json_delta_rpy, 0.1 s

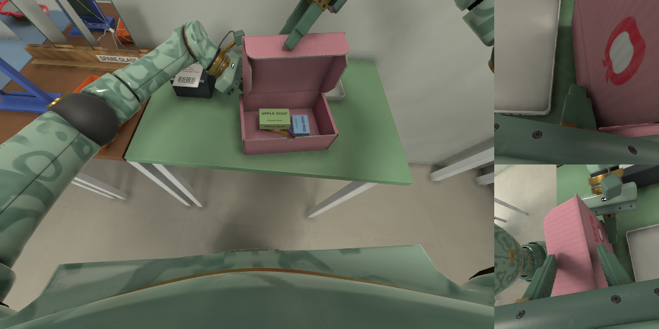R 580 -106 233, -26 59 -77, 95 1 -32, 56. L 612 -50 55, -16 -74 -65, -98 21 0, 0. Base. Camera 191 -3 452, 43 -2 -90, -5 -100 0

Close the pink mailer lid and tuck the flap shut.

{"right": {"position": {"x": -10.4, "y": -0.4, "z": -4.8}, "rotation": {"roll": -0.1, "pitch": -1.1, "yaw": 0.0}}}
